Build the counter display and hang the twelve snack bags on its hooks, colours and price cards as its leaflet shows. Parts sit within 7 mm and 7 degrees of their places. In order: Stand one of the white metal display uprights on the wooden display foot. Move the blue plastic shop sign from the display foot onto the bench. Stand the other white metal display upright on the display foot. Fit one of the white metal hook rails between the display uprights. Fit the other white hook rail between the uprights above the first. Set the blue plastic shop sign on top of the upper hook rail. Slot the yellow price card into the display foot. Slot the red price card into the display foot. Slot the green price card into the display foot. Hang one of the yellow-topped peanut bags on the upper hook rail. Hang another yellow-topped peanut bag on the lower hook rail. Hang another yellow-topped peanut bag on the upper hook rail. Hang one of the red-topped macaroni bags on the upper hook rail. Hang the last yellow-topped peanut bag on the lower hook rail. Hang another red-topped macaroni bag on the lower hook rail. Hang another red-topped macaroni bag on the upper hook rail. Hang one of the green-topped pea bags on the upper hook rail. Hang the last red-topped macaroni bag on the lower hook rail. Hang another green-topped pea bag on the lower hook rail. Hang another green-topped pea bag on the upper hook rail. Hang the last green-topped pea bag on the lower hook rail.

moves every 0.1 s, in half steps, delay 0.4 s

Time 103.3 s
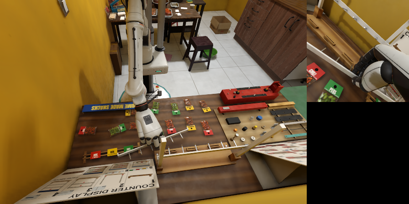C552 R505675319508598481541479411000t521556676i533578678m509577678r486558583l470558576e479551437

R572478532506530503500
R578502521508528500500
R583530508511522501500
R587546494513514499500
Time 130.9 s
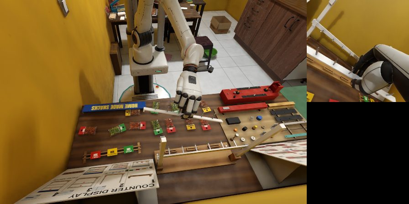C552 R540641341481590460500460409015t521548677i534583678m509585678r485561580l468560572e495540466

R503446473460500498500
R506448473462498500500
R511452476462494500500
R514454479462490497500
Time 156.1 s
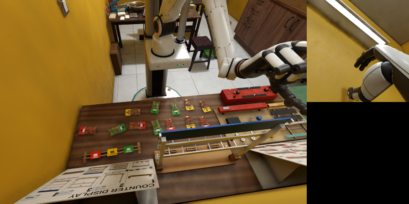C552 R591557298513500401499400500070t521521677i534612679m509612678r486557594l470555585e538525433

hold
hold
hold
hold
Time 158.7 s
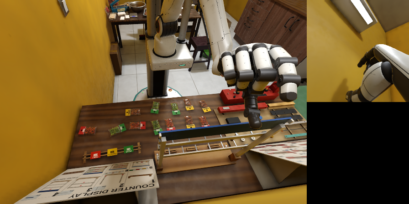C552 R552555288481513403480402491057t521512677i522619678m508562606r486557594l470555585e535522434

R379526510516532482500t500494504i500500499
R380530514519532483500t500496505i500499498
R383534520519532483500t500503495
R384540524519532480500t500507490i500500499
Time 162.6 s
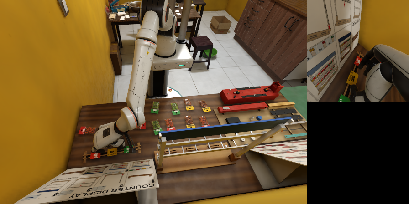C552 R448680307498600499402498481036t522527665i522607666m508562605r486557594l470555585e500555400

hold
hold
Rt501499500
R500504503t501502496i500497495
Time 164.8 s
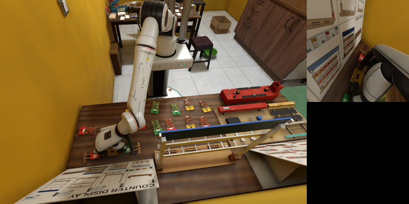C552 R448685306497600499402497481025t523533655i524597657m509562598r486557588l470556579e500558399

R586498559506488503500
R588496561506486503500
R588496564504486502500
R586498565501486499500
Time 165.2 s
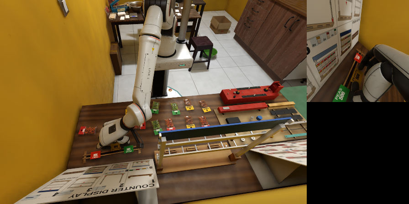C552 R453678311496600500403496478025t523533655i524597657m509562597r486558587l470557578e504549403

R586500565500486497500
R585502566500486497500
R585506566500484494500
R582512563499484493500
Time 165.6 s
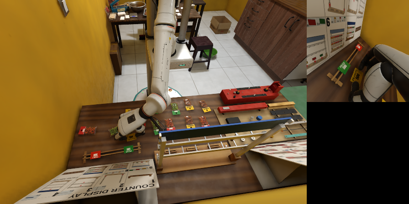C552 R474677325492600502406493467025t523533655i524597657m509562597r486558587l470557578e513539410

R571522554499486493500
R556532544499490493500
R531530523
R510524508502498496500
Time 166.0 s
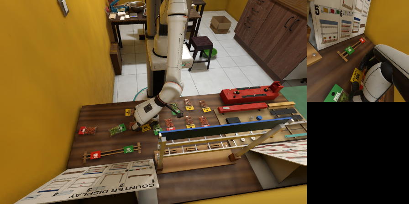C552 R493678339493600499410494456025t523533655i524597657m509562597r486558587l470557578e521531418

hold
R497504503
hold
hold
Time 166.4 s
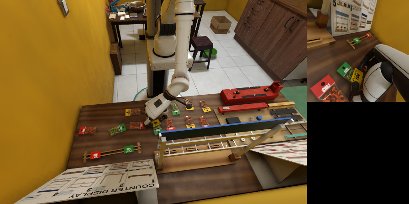C552 R505684348497600497414496450025t523533655i524597657m509562597r486558587l470557578e526530420

hold
hold
hold
R499500501
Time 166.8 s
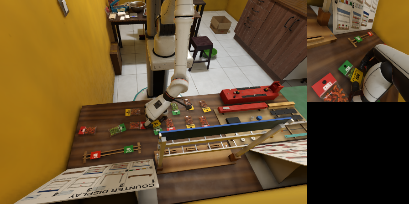C552 R505685348498600498414497449025t523533655i524597657m509562597r486558587l470557578e526531419

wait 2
Rt500502500i500498500
R499502501t500501500i500500501
Rt500499500i500501500
R499498501501500501500t500498500i500502500
R499498501508500506500t500497500i500503499
R501498499517502509500t499496503i499505501m500500501r500500501l500500501
R503498494525502513500t496496507i498506507m500500504r500500503l500500502
R505500493533500516500t495498507m500500506l500500502
R505502493537502517500t498500503i499503505m500500506r500500503l500500502
R506502495537502517500t500501501r500500503l500500502
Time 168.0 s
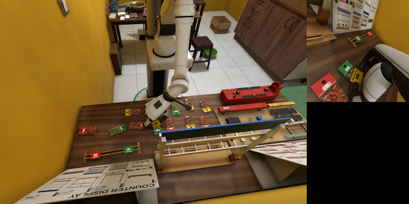C552 R505685349496600501414497449028t523531655i524599657m509562597r486558587l470557578e526531418

R506500495537500517500r500500503l500500502
R506502495536500519500t501499501r500500503l501500502
R504502496532500517500t502499501m500500501
R503502497525500513500l501499501
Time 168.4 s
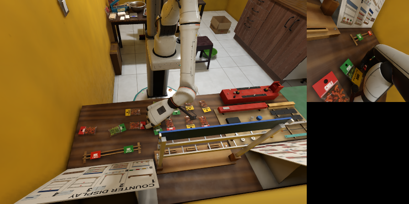C552 R505685348485596523413498450034t519528662i522605664m509561603r486558590l469557581e530538412

R500500500514500506500l500499501
R499500501l500499501
hold
hold
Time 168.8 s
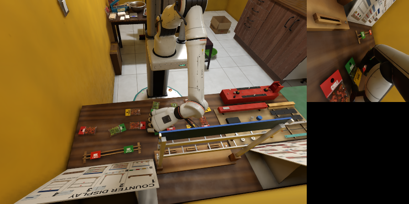C552 R505685348473584547413499451035t521528663i522606665m509561605r486557594l470557583e534549403

R494504503500504500500t502505491i502495492
R491508505500506500500
R491506505500504500500t501504493i501496494
R496502504t499498503i500500501
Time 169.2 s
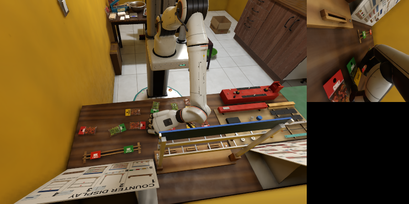C552 R505685348470580552413500451035t522528663i522606665m509561606r486557594l470555584e535553401

Rt499500504i500499501m500500497r500500497l501500498
Rm500500496r500500496l501501496
R500494503t500502499i500498498m500500495r500500496
R500486503m500500496r499500496l500501497
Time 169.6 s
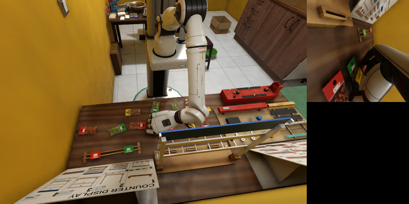C552 R504687349472580553412500453028t524532655i523601657m509561606r486557594l470555584e535554400

R500476500m500500496r499501497l500501498
R501470501499502499500t500503497i500498499r500501497l500500498
R511460498493504498500r500501498
R522454494486504497500m500501499
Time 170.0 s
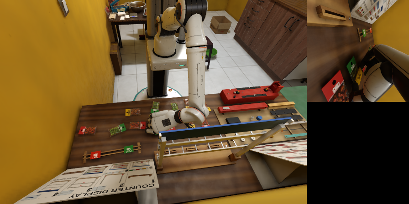C552 R504686349472580553412500453028t523531658i523600657m509562601r486557590l470556581e535554400

R537464488476508495500
R549482485469510496500
R556494481466510496500
R556498481466510496500
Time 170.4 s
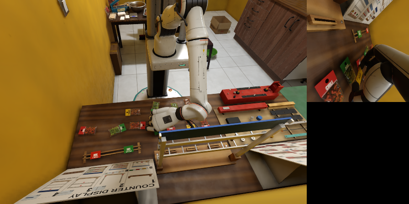C552 R506679348473582550411499455028t523532656i523600656m509562598r486558586l469557578e534549403

R556498481465510494500
R556498481466510493500
R556496481466510493500
R558496480465510491500
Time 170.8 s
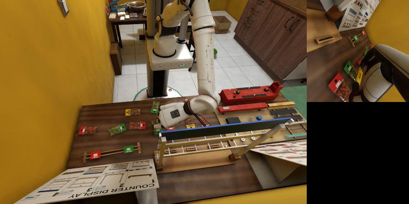C552 R518676344480593531408493462028t523532655i523600656m509563597r486558586l469557578e537543409

R558494480465508491500
R558494480465508491500
R559492482465508488500
R560492480467506487500
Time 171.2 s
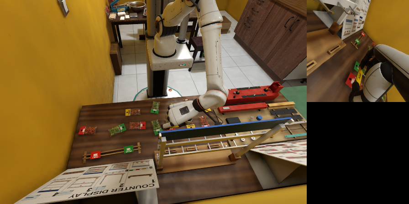C552 R531676338486599507405489472028t523532655i523600656m509563597r486558586l469557578e542540413

R562490479465506486500
R560488480467506484500
R563486480467504484500
R565486479468504483500
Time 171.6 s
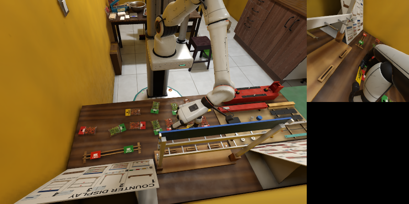C552 R545675332494598481402490481028t523532655i523600656m509563597r486558586l469557578e548539416

R566488475468504480500
R566490472468504480500
R568498468470502479500
R566508462473502479500
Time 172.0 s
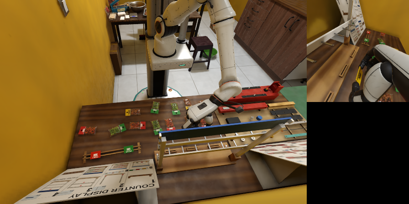C552 R560672326503590457401497487028t523532655i523600656m509563597r486558586l469557578e553539419

R549520461480500483500
R529530466488500490500
R509520481
hold
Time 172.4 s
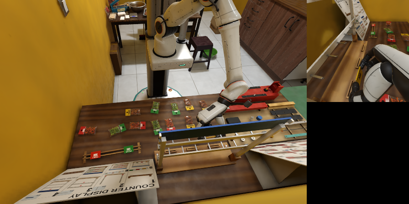C552 R574670320513579440401508489028t523532655i523600656m509563597r486558586l469557578e558542420

hold
hold
R497506500500502500500
R500512500500504503500
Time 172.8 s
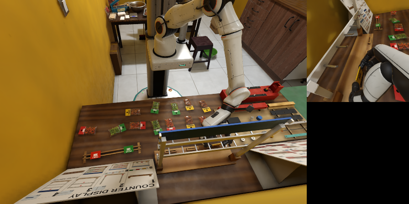C552 R583675312519571432402516489028t523532655i523600656m509563597r486558586l469557578e562549416

R506508503
R510500505
R511500506
R513500505
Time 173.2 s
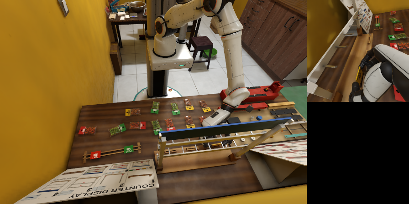C552 R582676312518571432402515490028t523532655i523600656m509563597r486558586l469557578e563550416

R514500503
R511498503
R500498503
R489498502
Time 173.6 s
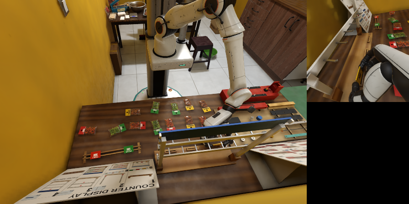C552 R584677313517571432401514490028t523532655i523600656m509563597r486558586l469557578e565552416

R482498501
R482498501
R483498502
R483500502
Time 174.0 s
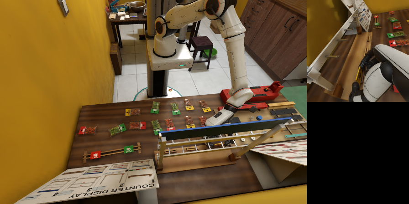C552 R586677313517571432401514491028t523532655i523600656m509563597r486558586l469557578e566552416

R487500501
R494502503
R497500503500502500500
hold
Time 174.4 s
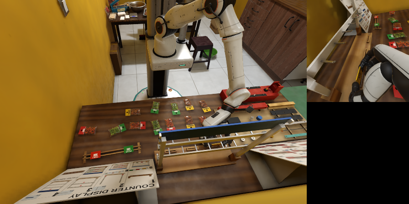C552 R583677313517571432402514490028t523532655i523600656m509563597r486558586l469557578e564551416

hold
hold
R497500503500498497500
hold
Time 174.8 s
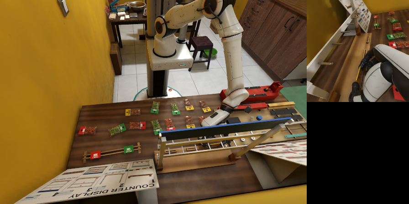C552 R582678313517571432401514491028t523532655i523600656m509563597r486558586l469557578e564551415

R497502503495498507500
R501502504489498515500
R504506504491500519500
R504506502495500518500
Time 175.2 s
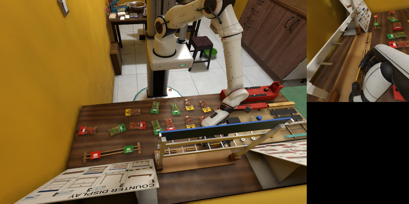C552 R582678313518571432402515490028t523532655i523600656m509563597r486558586l469557578e563551415

R503506500497500511500
R501504501
R499502501
hold
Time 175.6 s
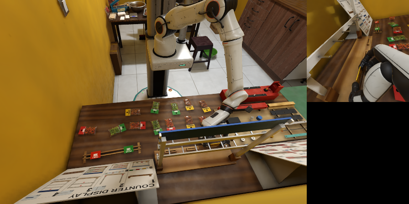C552 R582679313512569429401506489028t523532655i523600656m509563597r486558586l469557578e567555415

hold
R497498503t500501500i500499500
R498496504t499500500i500500501
R497494506t499499502i500501500
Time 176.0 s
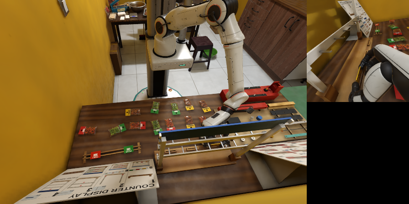C552 R582680313508568428401501489028t523532655i523600656m509563597r486558586l469557578e569558415

R497494506t499499504i500502502
R498492507t501498505i499502503
R498490510t500498505i499503505
R496482517t498497506i499504507
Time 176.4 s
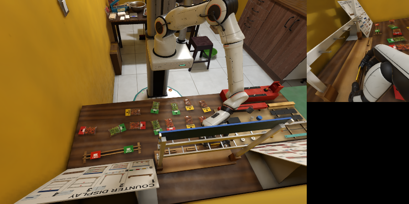C552 R582680314508568428401501489029t523532656i523601657m509563597r486558586l469557578e569558415

R494474527t497499502i499503506m500499504r500500503l500500502
R484458539501502501500t497500500m500499506r500498504l501498504
R465450548503506503500t498500500m500500506r500498504
R433448539505512506500t501498501m500500504r500500503l500500502
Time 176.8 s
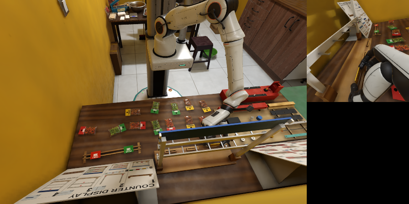C552 R582678315509568428401501489033t523529662i522604662m509563597r486558586l469557578e569556416

R401454525511516509500r500500503l500500502
R386460514514516512500m500500502
R382464510514518512500r500500502l501500502
R379466507515518511500
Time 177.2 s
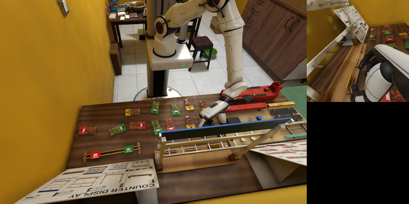C552 R576670324506569428400499492035t519528664i521607666m509562603r486556591l470555582e566547421

R379468507518518511500
R381470506519518509500
R379472504521516508500
R378472503522514507500
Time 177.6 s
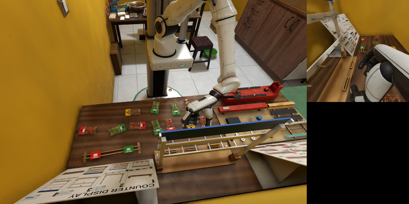C552 R555662327494575434400493501036t521527664i521607666m509562605r486557593l470555584e555537423

R378474503522514507500
R377474501524512505500
R375478500527510503500
R374480498527508500500
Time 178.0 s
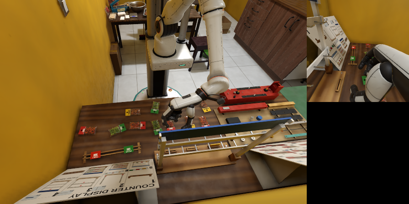C552 R528656328482583447402486511036t521527664i521607666m509562606r486557594l470555585e543532422

R373482494526506498500
R374484490523502495500
R375488484523500493500
R375494479522496491500
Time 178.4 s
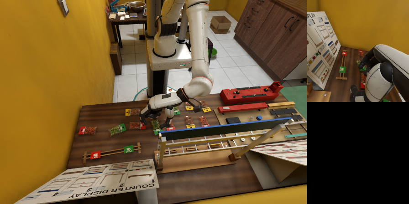C552 R498651328476592468403480515036t521527664i521607666m509562606r486557594l470555585e531529422

R375502473520492492500
R377512466516488491500
R383522460512484489500
R389534452509482492500
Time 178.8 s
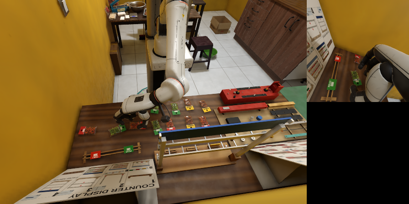C552 R474649326480597484403482513036t521527664i521607666m509562606r486557594l470555585e519530419

R398548447506480492500
R413566444502478493500
R430576444497478494500
R457574455494484497500
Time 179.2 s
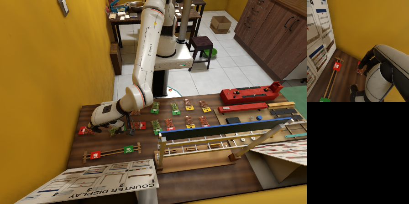C552 R445653318490599498401490500036t521527664i521607666m509562606r486557594l470555585e505538412

R477564469493490498500
R491536484493494501500
hold
hold
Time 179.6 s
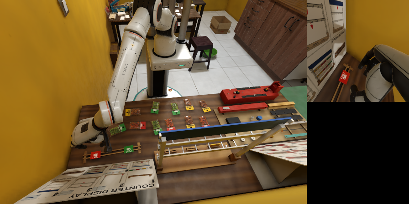C552 R429668306497600502401497484036t521527664i521607666m509562606r486557594l470555585e493555403

hold
R503500500
hold
R503498500
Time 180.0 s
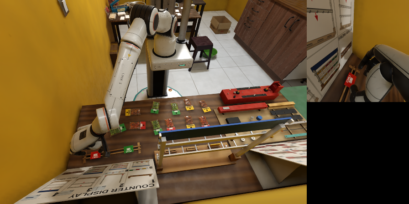C552 R427675302497600500402497481036t521527664i521607666m509562606r486557594l470555585e490562400

R504498502
R504498502
hold
hold
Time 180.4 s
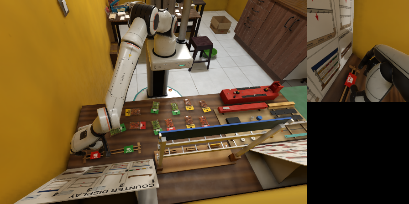C552 R427675302497600499402497481036t521527664i521607666m509562606r486557594l470555585e490562400

hold
R500514503
R498528504
R501534504500498500500
R501526504
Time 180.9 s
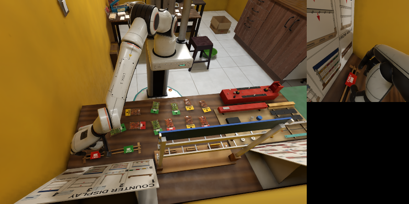C552 R427675302497600499402497481036t521527664i521607666m509562606r486557594l470555585e491562400

R501520504500500500500
R501512501
R501506501
hold
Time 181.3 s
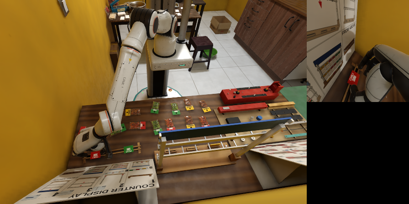C552 R427681302497600499402497480036t521527664i521607666m509562606r486557594l470555585e490564399

Rt501499501
hold
Rt502502496i501497495
R501508501t502505491i501495491
R501510501t502505491i502496491
R501508501t501504495i501496495
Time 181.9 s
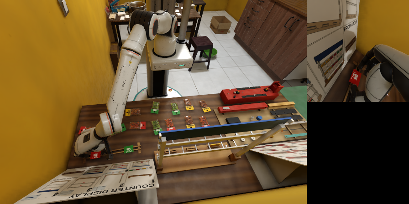C552 R427683302498600499402497480036t521527664i521607666m509562606r486557594l470555585e490566398

R501504501t501503499i501496499
R500504503t500502500i500495500
R500502503t500502499i500495500
Rt499498502i500499500
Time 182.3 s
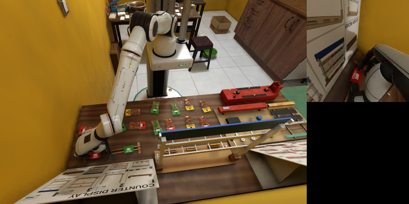C552 R427685302497600499402497480028t523532655i523601657m509562606r486557594l470555585e490568397

Rt499500501i500498499m500500498r500500498l500501498
Rt500500501m500500496r500500496l500501497
R503500503t501503498i501496499m500499495r500500496l501500496
R503496503m500500495r500500496l501501496
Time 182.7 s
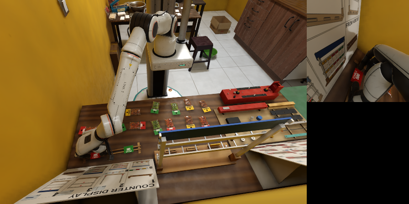C552 R427686302497600499402497480025t523533655i524597657m509562606r486557594l470555585e489568397

R501488501m500500496r500501497
R501476501m500501497r500501497l500501498
R503468503
R519462509501498501500
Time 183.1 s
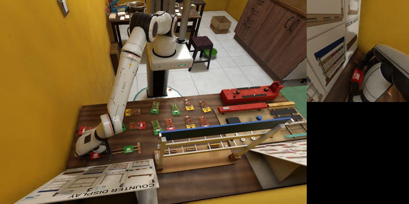C552 R427686302498600499402497480025t524533655i524597656m509561601r486557590l470556581e489568397

R539462516506496503500
R562470527507494505500
R583488538508492503500
R593500545508490503500
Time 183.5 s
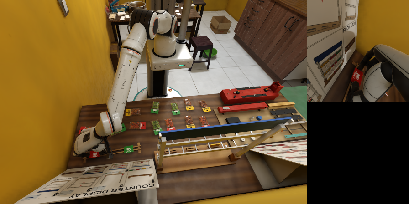C552 R428682303497600499402497480025t524533654i524597657m509562597r486558587l470557578e490565398

R593502548507490505500
R592504551506490503500
R591506552504490502500
R588506555503490500500
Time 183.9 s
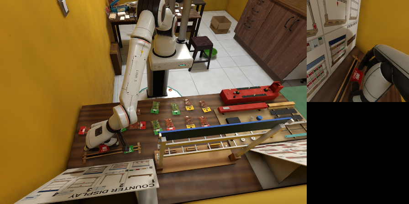C552 R442677309494600503403495475025t524533654i524597657m509562597r486558587l470557578e497555401

R587506556503490497500
R588506558502490496500
R588506558499490496500t499502500r499501499
R586506559499488496500
